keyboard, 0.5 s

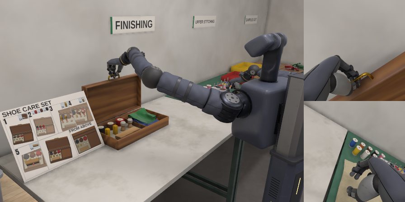R 563 547 1776, -12 99 1, -62 -8 78, 25, tips 15 27 124, 24 67 125, 6 67 125, -10 40 66, -22 39 59. L -209 376 1516, -28 94 22, 73 35 -59, 0, tips 15 -40 124, 24 -52 126, 5 -52 124, -10 -42 56, -22 -42 51. Base. Camera 680, 1 33 94, 100 -3 0

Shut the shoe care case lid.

L> d22 r1 s18 i1 j2 thumb -1 -1 0 index 0 1 0 middle 0 -1 1
